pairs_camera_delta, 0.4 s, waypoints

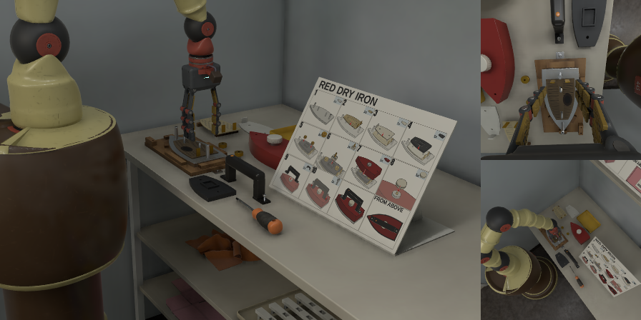R -102 -81 1839, 0 92 38, -83 21 -51, 66. Base. Camera 701, 1 -93 -37

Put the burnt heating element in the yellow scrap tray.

position x=+2 y=+43 z=+18 rotation rx=-0.6 ry=-0.2 rz=+0.1 | base forward=+0 left=+0 turn_left=+0.0
